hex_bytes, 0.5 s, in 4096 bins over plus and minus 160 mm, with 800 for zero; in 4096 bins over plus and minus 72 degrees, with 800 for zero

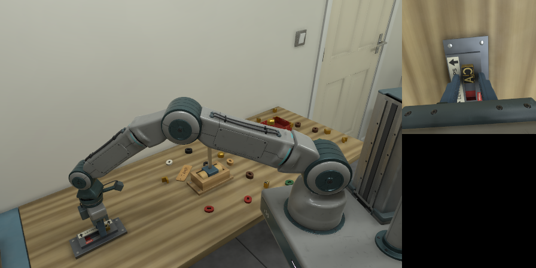R -358 734 670, 0 100 -1, 57 0 -82, 34. Base. Camera 769, -2 50 87, 100 4 0

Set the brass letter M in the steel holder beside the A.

82F7C665D7FF80081DB0C800800800
